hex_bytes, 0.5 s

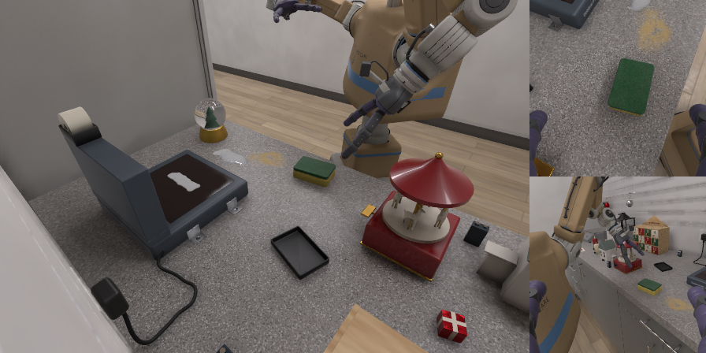R 103 144 1078, 28 9 -96, -96 14 -26, 126, tips 0 -74 146, 0 74 147. L 173 316 560, -57 81 13, 25 2 97, 126, tips 0 75 146, 0 -74 147. Camera 455, -2 60 80, 100 4 0

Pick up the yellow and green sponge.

8008058038008008000008008008008008008008A68DEBAE5E178EAB2000800800800800800800
